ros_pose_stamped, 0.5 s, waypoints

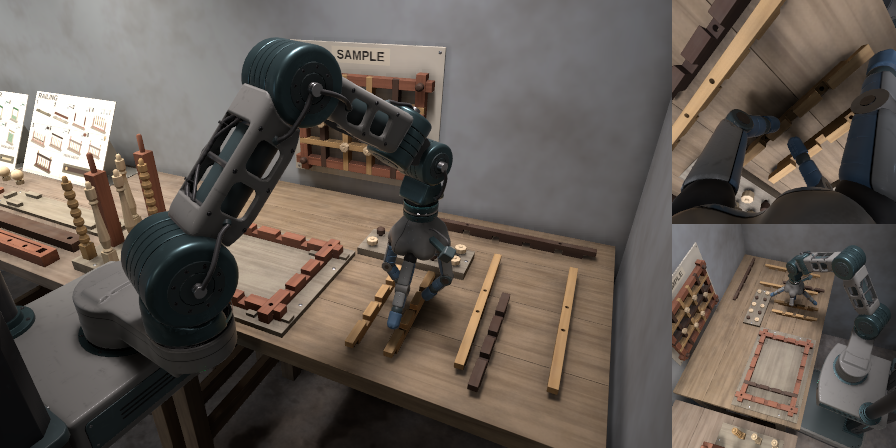R 447 -303 854, 0 0 -100, -14 99 0, 22, tips 0 -21 157, 124 0 138, 0 20 157, -124 0 138. Base. Camera -240 -612 1410, 71 51 -48, 56 -82 -3
pose: {position: {x: 0.4473, y: -0.3033, z: 0.8539}, orientation: {x: 0.072, y: -0.997, z: 0.001, w: 0.001}}
gripper: {position: 0.0221}
thumb: {thumb_x: 0.0000, thumb_y: -0.0207, thumb_z: 0.1571}
index: {index_x: 0.1236, index_y: 0.0000, index_z: 0.1385}
middle: {middle_x: 0.0000, middle_y: 0.0204, middle_z: 0.1571}
ring: {ring_x: -0.1238, ring_y: 0.0000, ring_z: 0.1383}
base: {forward: 0.0000, left: 0.0000, turn_left: 0.000}

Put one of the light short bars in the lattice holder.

pose: {position: {x: 0.4474, y: -0.3032, z: 0.8242}, orientation: {x: 0.071, y: -0.997, z: 0.001, w: -0.003}}
gripper: {position: 0.0225}
index: {index_x: 0.1241, index_y: 0.0000, index_z: 0.1383}
middle: {middle_x: 0.0000, middle_y: 0.0207, middle_z: 0.1572}
ring: {ring_x: -0.1241, ring_y: 0.0000, ring_z: 0.1380}
